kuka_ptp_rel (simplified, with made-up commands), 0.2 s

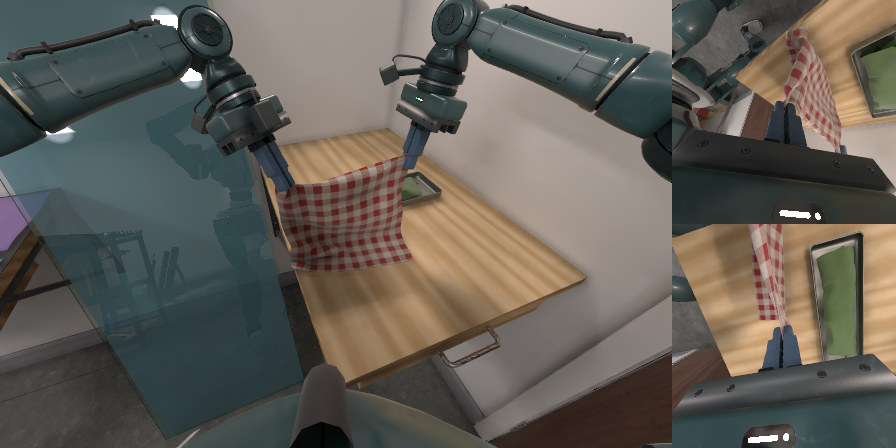R joints 103 29 -89 66 109 -97 -69, 551 -154 1010, -8 19 -98, 94 33 -1, 2. L joints 101 29 -88 77 127 -91 109, 477 68 1018, -28 -42 -86, 84 -54 -2, 3. Torso joints 315. Base. Head -2 42. Camera 113 -3 1250, 74 -3 -67, -4 -100 0

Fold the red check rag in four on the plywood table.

R: PTP_REL {A1 -1.53, A2 -2.61, A3 -0.54, A4 -4.52, A5 -0.55, A6 0.50, A7 -2.20}
R: GRIP(3.0)
L: PTP_REL {A1 -0.68, A2 -0.47, A3 -1.40, A4 -1.88, A5 -1.13, A6 1.02, A7 -2.55}
L: GRIP(6.1)
